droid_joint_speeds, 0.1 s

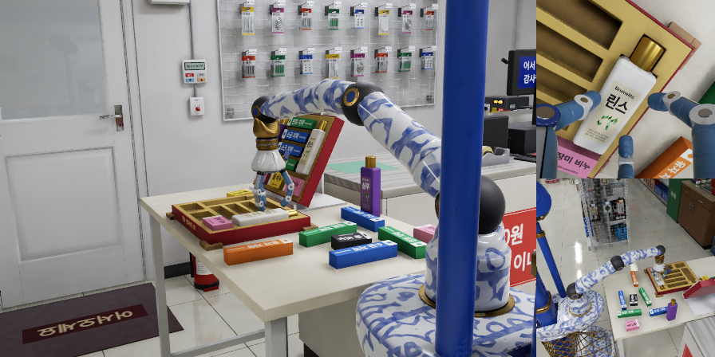R joints 3 56 27 48 -24 80 -163, 673 81 85, 1 -2 -100, -100 -1 -1, 60, tips 0 -39 148, 31 18 146, -33 20 147. Torso joints 439. Base. Camera -565 686 436, 88 -43 -20, -44 -90 -3

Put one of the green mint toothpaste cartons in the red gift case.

[0.00, -0.01, 0.00, 0.01, 0.00, 0.00, 0.00, 0.42, 0.000, -0.042, -0.001, 0.046, 0.031, 0.006, -0.049, 0.023, 0.009, 0.000, 0.000, 0.000, 0.00]
